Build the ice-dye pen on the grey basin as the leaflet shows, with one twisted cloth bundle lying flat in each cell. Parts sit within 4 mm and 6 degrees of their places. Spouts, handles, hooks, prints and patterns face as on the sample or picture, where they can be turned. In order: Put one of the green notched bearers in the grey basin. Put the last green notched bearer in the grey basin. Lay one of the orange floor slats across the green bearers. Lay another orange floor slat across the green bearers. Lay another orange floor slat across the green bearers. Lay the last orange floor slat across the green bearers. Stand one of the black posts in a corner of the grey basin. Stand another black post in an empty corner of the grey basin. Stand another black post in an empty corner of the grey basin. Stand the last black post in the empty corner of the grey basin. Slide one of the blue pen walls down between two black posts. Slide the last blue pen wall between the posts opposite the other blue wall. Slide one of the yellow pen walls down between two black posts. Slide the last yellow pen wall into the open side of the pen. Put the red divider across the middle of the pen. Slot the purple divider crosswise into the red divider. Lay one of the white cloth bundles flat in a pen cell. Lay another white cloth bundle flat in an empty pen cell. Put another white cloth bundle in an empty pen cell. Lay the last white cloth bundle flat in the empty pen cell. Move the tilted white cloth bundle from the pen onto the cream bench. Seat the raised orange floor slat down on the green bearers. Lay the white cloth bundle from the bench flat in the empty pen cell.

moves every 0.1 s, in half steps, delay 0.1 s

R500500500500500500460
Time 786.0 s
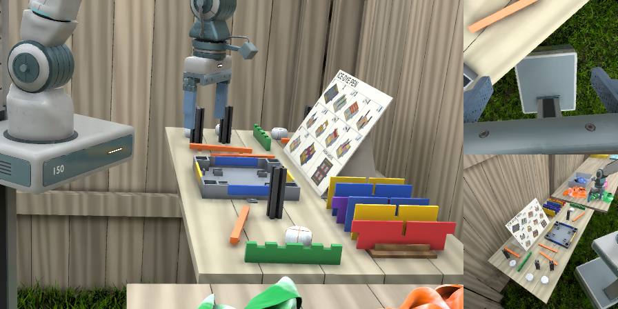C516 R493579560501600500454500411110e427475597

R508496495500498500460
R523490488500496500460
R546502475500490500467
R569530463500482500500
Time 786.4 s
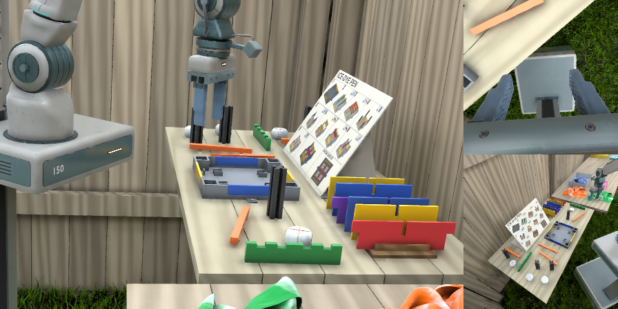C516 R496578559501600500455500411048e428476597

R586556452500474500500
R594568449500470500500
R594574449500468500500
R594576449500466500500
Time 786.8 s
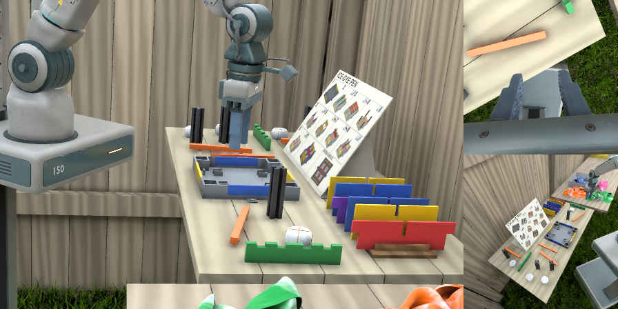C516 R513589549500600500472500404038e445484589

R592582449500466498500
R588586450500466498500
R582590454500468498500
R575592457500470500500
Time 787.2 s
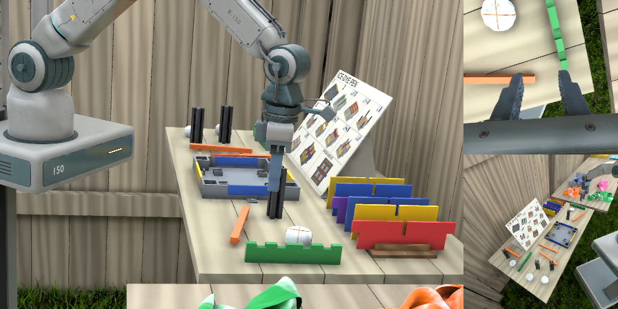C516 R530605540500600500495500400038e462501578

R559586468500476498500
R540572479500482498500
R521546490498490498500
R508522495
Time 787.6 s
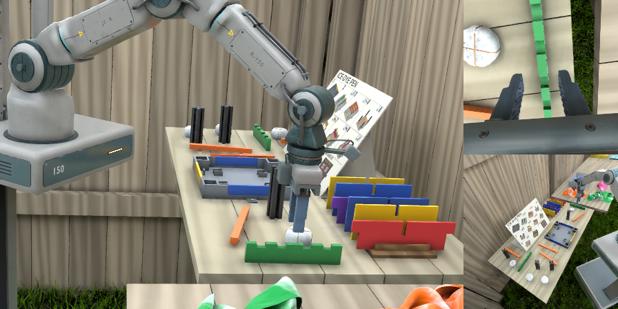C516 R541621534500600501510501401038e473519570

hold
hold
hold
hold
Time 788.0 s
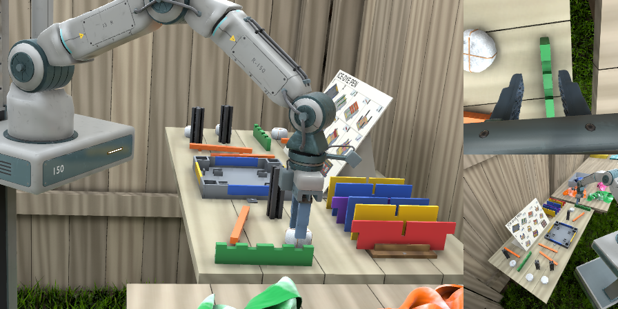C516 R542623533500600500511500401038e474521570

hold
R478500496
R453504488500498500500
R431508483
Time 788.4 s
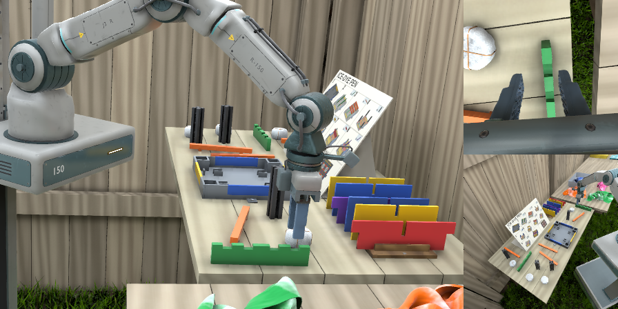C516 R539623533500600500511500401038e473520570

R425514482
R439526485502500500500
R459536491
R480544495
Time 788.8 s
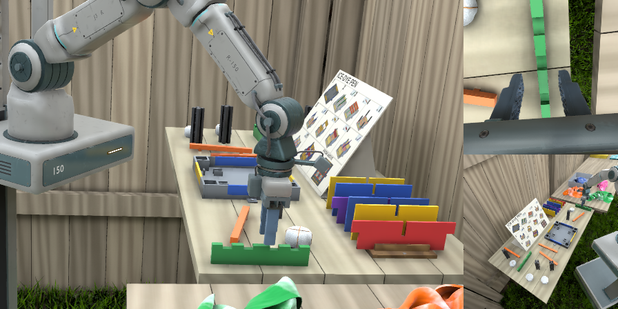C516 R526627530500600500512500401038e467514567

R494544500
R500528500
hold
hold
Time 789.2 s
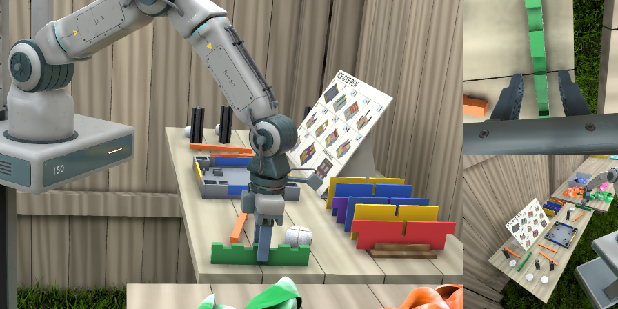C516 R525634529500600501512501401038e468518564

hold
hold
R498500500500500500462
hold
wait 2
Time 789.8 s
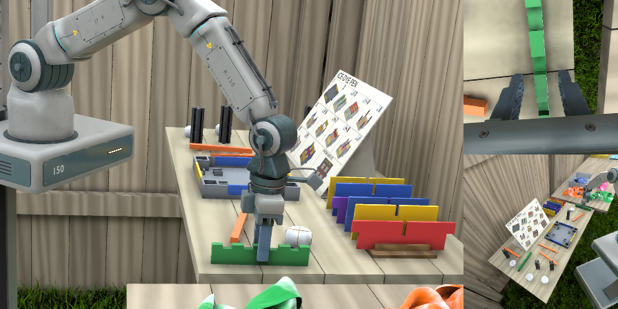C516 R525634529500600500512500401038e468518564

hold
hold
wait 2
R500486500
R500464500
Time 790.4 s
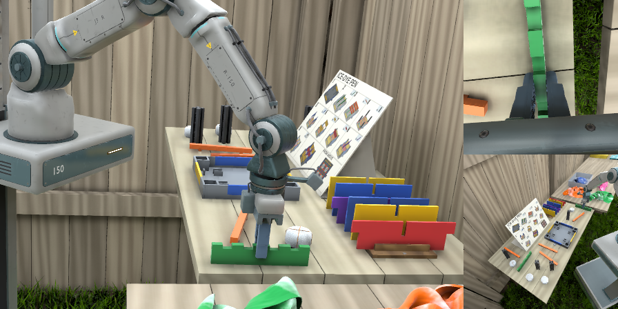C516 R525634529500600501512500401011e468518564

R502432506
R501406518
R499394540
R497398568
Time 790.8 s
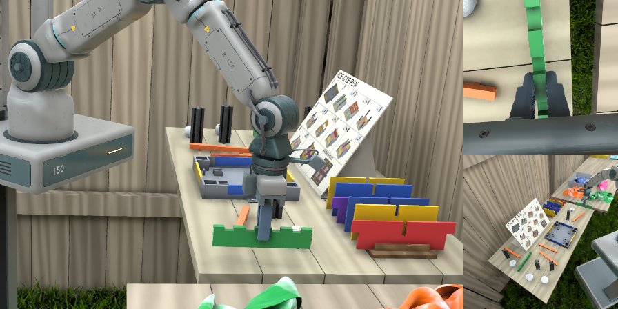C516 R525622531500600500512500401011e465511567

R495416594500498500500
R496434612
R495450620
R495462624
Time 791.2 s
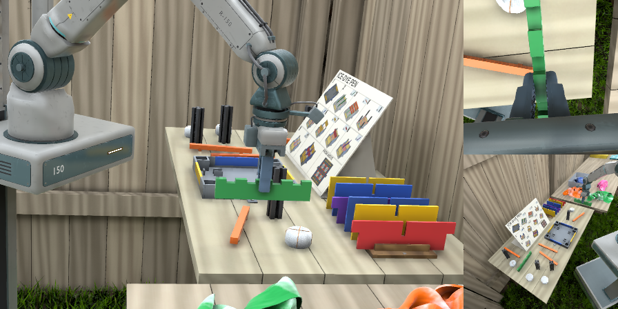C516 R524605547501600500513500401011e458497579

R495472626500498502500
R494480630
R494486630
R494492630
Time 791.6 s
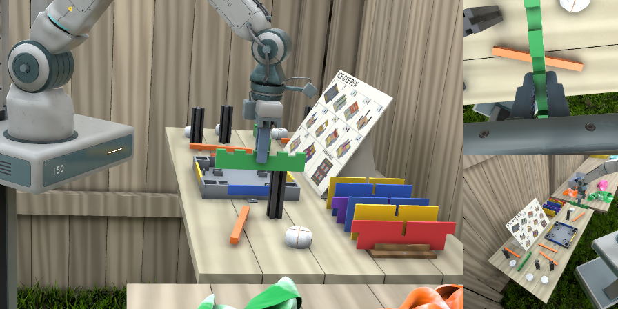C516 R523599573500600500513500401011e454489592

R494498630500498500500
R494506630
R494512630e500498558
R493520628e506504559
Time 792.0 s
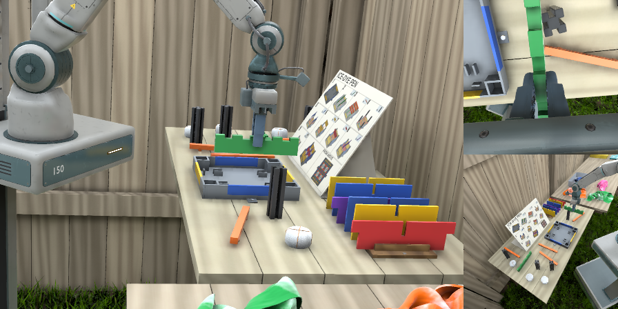C516 R522598599500600500514500401011e452487603

R495534624e516510555
R495550618500498498500e526520552
R495568600e536530549
R494588578e545542543
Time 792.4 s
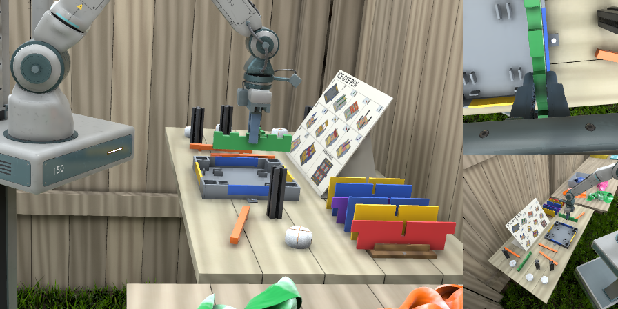C516 R521605624501600500515500401011e455489614

R496592548e548546534
R498582522
R500552504
R500524498
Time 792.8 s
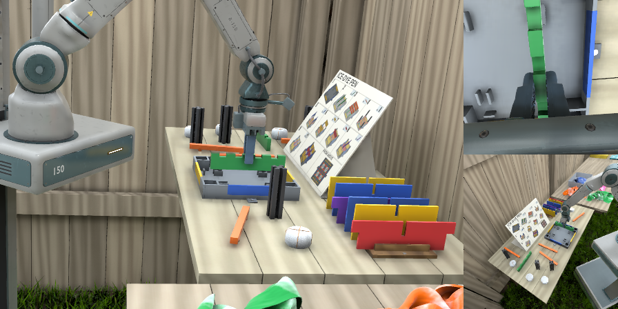C516 R520622635501600500515500401011e464497622

hold
hold
hold
hold
R502506500
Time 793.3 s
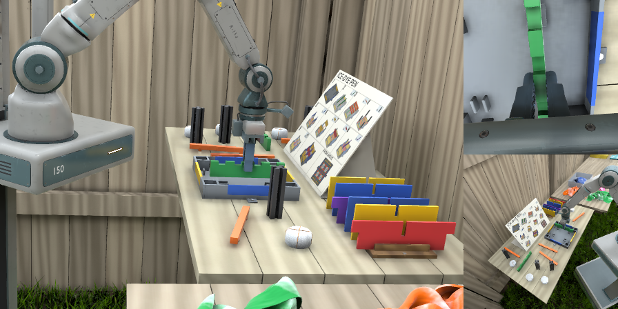C516 R520625635501600500515500401011e465499622

R504514500
R502520500
R500518500
R498516500
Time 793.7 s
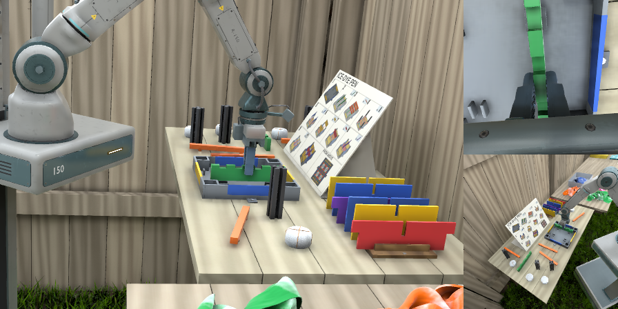C516 R521628635501600500515500401011e467500622

R500516500
R500520500
R500520500
hold
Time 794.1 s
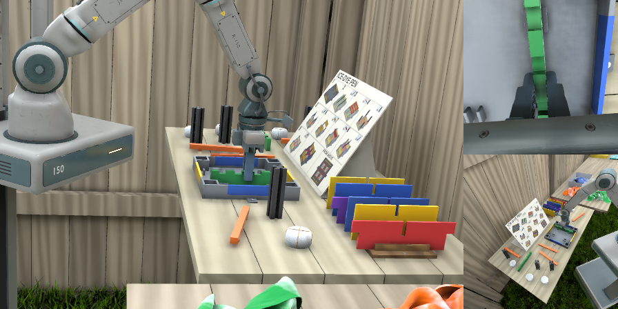C516 R521632635501600500515500401011e469502623

hold
hold
R500502500502500498519
hold
hold
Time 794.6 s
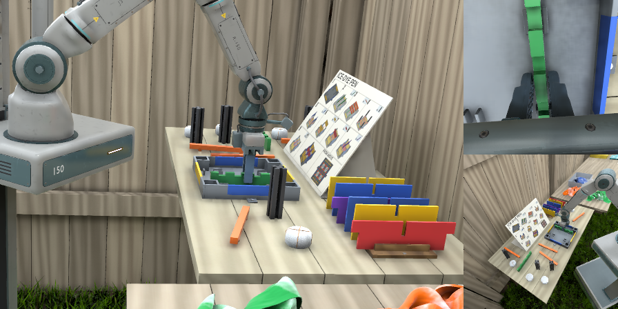C516 R521633635501600500515500401031e469503623

hold
R500486500
R500462500
R503436488500496500500
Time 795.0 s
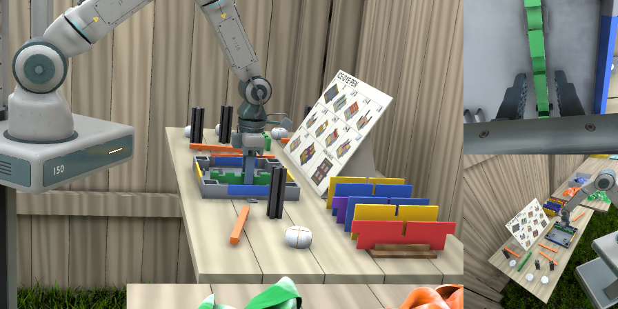C516 R521632635502600501515501401030e469503622

R506420470500488500500
R516418441500478502508
R522426413500470502500
R528438392500464502500
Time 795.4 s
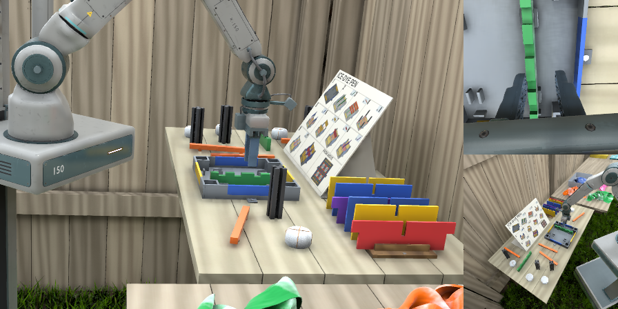C516 R522618630502600501523501403039e462495617

R531448382500462500500
R531456380500460500500
R531462378500460500500
R531470378500460500500
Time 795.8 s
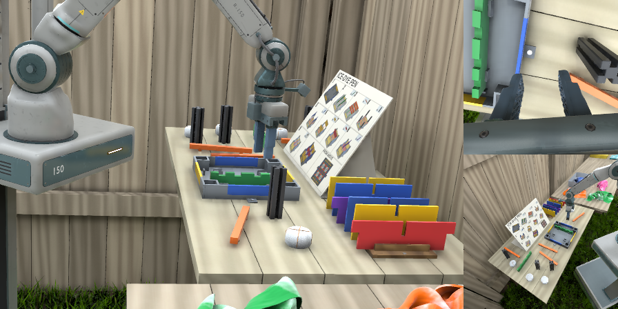C516 R528607607501600501547500412038e460493602

R531478378498464500500
R528492394500470500500
R520510421500478500500
R511518455500486500500
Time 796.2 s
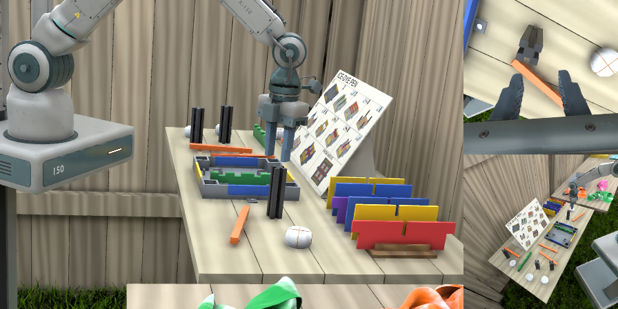C516 R534602584500600500567500426038e460495590

R505512480
R502504496
hold
hold
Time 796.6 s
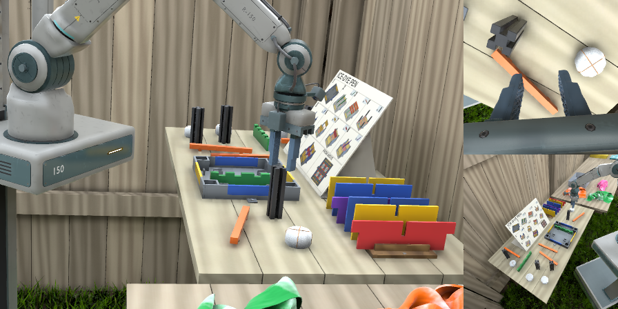C516 R535604578500600500572500430038e462498586

B500500502
B500500507
B500500516
B500500526
R500498502 B500500536
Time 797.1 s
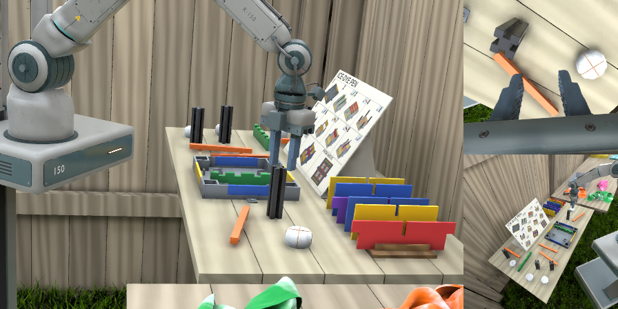C516 R536605580500600500573500431038e463498587

R500498504 B500500543
B500500551
B500500557
B500500564
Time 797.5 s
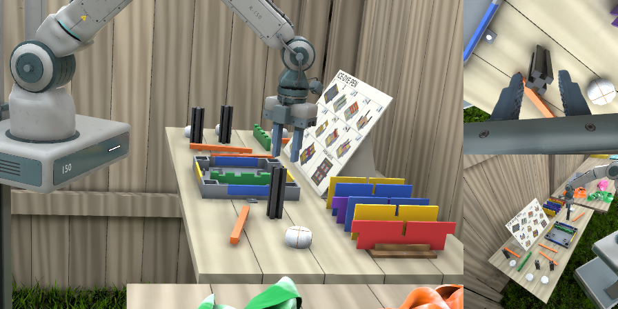C516 R539604597500600500580500440038e465498596

B500500570
R499500502 B500500576
B500500581
B500500585
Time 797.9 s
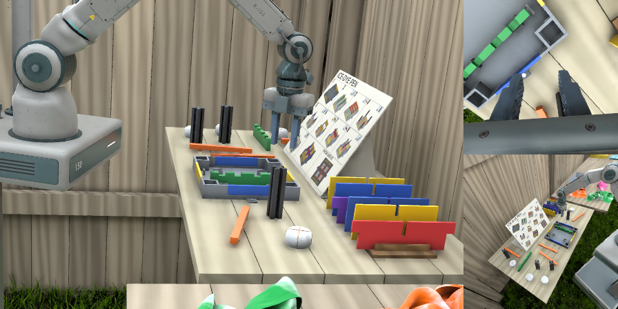C516 R540604627500600500590500456038e467498612

R500500500 B500500588
B500500590
B500500592
R500500500 B500500592
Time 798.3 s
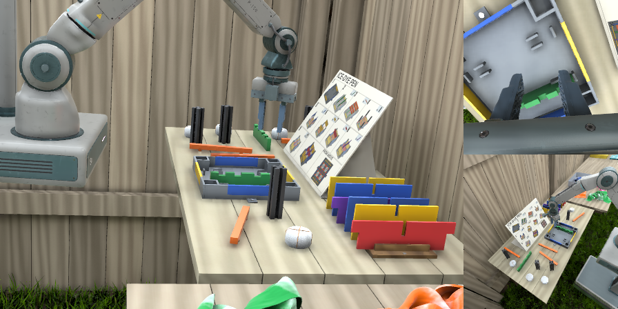C516 R532604663500600500598500478038e466498631

B500500592
B500500590
B500500588
B500500585
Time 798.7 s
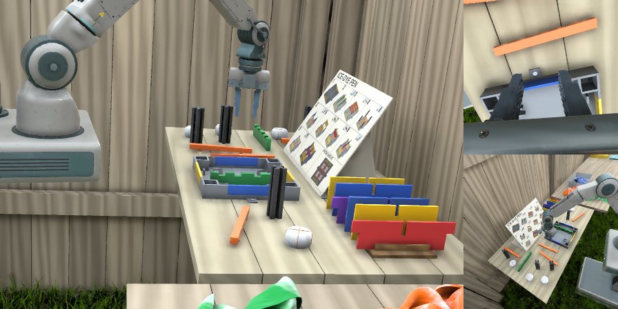C516 R516604698500600500600500503038e459498651

B500500581
B500500576
B500500570
B500500563
